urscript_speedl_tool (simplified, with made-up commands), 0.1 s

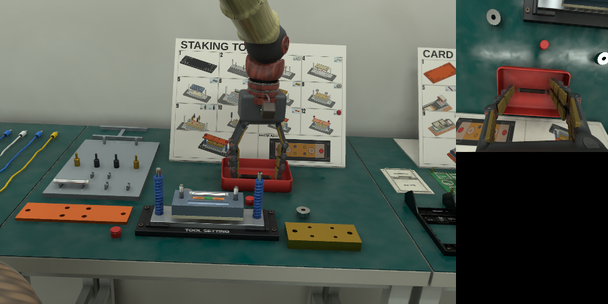R 80 420 891, 0 100 0, -99 0 -12, 83. Camera 1246, 2 39 92, 100 -4 0

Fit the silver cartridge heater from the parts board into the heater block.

speedl(in_tool([-0.009, -0.001, -0.103, 0.00, 0.00, 0.00]), a=5)
rq_move(95)
